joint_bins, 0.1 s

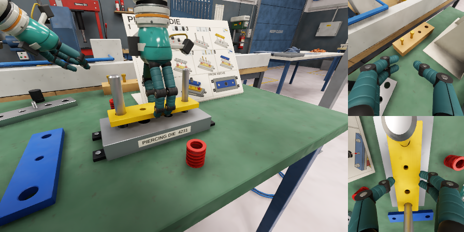R joints 97 17 -71 66 -95 89 36, 497 76 920, 0 2 -100, -84 -54 -1, 50, tips 0 -32 145, 12 35 147, -12 35 147. L joints 66 80 -58 98 -116 38 -57, 637 343 979, 74 -17 -65, -23 -97 -1, 30, tips 0 24 145, 12 -23 147, -12 -23 147. Torso joints 470. Base. Head 5 28. Camera 199 9 1048, 88 8 -47, 9 -100 0

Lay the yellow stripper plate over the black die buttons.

127 127 127 127 127 127 127 70 128 128 128 128 128 128 128 128 128 128 128 128 128 128 128 128 61 128 128 128 128 128 128 128 128 128 128 128 128 128 128 128
